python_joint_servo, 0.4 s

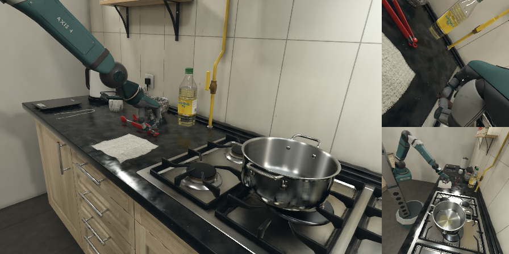R joints 51 27 108 2 -18, 441 -461 105, -6 -22 -97, 80 -59 8, 0, tips 18 34 107, 19 53 109, 6 45 65. Torso joints 632. Camera -336 -561 402, 94 -3 -34, -1 -100 6
arm.servo_j([0.887, 0.470, 1.885, 0.028, -0.317])
arm.gripper.move(0.000)
arm.move_thumb(0.018, 0.034, 0.107)
arm.move_index(0.019, 0.053, 0.109)
arm.move_middle(0.006, 0.045, 0.065)
torso.move(0.632)

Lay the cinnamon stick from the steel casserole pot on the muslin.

arm.servo_j([0.731, 0.514, 1.954, -0.080, -0.313])
arm.move_thumb(0.018, 0.038, 0.105)
arm.move_index(0.019, 0.049, 0.106)
arm.move_middle(0.006, 0.044, 0.065)
